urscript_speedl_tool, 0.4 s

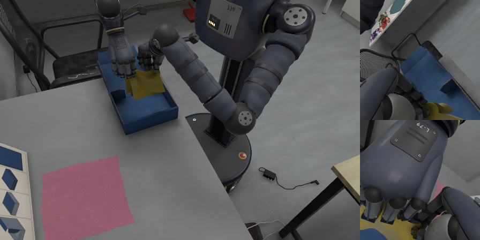R -136 629 720, 5 100 1, 38 -1 -93, 0, tips 16 39 123, 22 51 126, 4 50 125, -13 47 121, -28 49 110. L -56 630 755, -8 100 -2, 37 1 -93, 0, tips 16 -38 125, 18 -53 126, 3 -50 126, -13 -47 121, -28 -49 109. Base. Camera 1633, 4 77 64, 100 -6 0

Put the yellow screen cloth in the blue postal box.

speedl(in_tool([-0.008, -0.115, 0.025, 0.00, 0.00, 0.00]), a=5) # right
rq_move(255) # right
set_thumb([0.000, 0.000, 0.000]) # right
set_index([0.000, 0.000, 0.000]) # right
set_middle([0.000, 0.000, 0.000]) # right
set_ring([0.000, 0.000, 0.000]) # right
set_little([0.000, 0.000, 0.000]) # right
speedl(in_tool([-0.003, -0.119, 0.031, 0.00, 0.00, 0.00]), a=5) # left
rq_move(255) # left
set_thumb([0.000, 0.000, 0.000]) # left
set_index([0.000, 0.000, 0.000]) # left
set_middle([0.000, 0.000, 0.000]) # left
set_ring([0.000, 0.000, 0.000]) # left
set_little([0.000, 0.000, 0.000]) # left
set_base([0.000, 0.000, 0.000])
